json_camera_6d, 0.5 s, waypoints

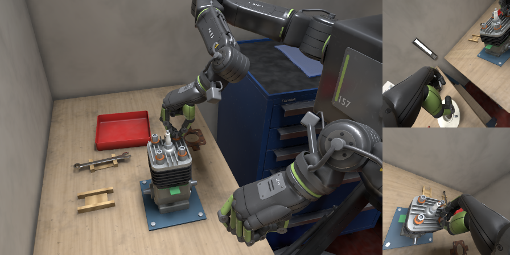R -37 10 860, -9 81 58, -98 -19 11, 4, tips 15 36 124, 24 55 125, 5 55 124, -10 43 56, -22 42 51. L 102 175 573, 0 82 57, 100 1 -1, 18, tips 17 -23 106, 17 -70 108, 6 -44 74, -10 -40 66, -21 -39 60. Base. Camera 706, 0 -82 -57
{"right": {"position": [-0.037, 0.010, 0.860], "rotation": [-0.199, 0.555, -0.808, -0.976, -0.186, 0.112], "gripper": 0.004, "thumb": [0.015, 0.036, 0.124], "index": [0.024, 0.055, 0.125], "middle": [0.005, 0.055, 0.124], "ring": [-0.010, 0.043, 0.056], "little": [-0.022, 0.042, 0.051]}, "left": {"position": [0.102, 0.175, 0.573], "rotation": [0.011, -0.572, 0.820, 1.000, 0.005, -0.010], "gripper": 0.018, "thumb": [0.017, -0.023, 0.106], "index": [0.017, -0.070, 0.108], "middle": [0.006, -0.044, 0.074], "ring": [-0.010, -0.040, 0.066], "little": [-0.021, -0.039, 0.060]}, "base": [0.000, 0.000, 0.000]}

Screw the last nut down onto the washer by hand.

{"right": {"position": [-0.038, 0.010, 0.860], "rotation": [-0.938, 0.205, -0.281, -0.347, -0.518, 0.781], "gripper": 0.000, "thumb": [0.017, 0.050, 0.119], "index": [0.022, 0.048, 0.123], "middle": [0.006, 0.051, 0.122], "ring": [-0.010, 0.043, 0.055], "little": [-0.022, 0.042, 0.051]}, "left": {"position": [0.102, 0.176, 0.573], "rotation": [0.012, -0.572, 0.820, 1.000, 0.006, -0.010], "gripper": 0.018, "thumb": [0.017, -0.023, 0.106], "index": [0.017, -0.070, 0.108], "middle": [0.007, -0.044, 0.074], "ring": [-0.010, -0.040, 0.066], "little": [-0.021, -0.039, 0.060]}, "base": [0.000, 0.000, 0.000]}
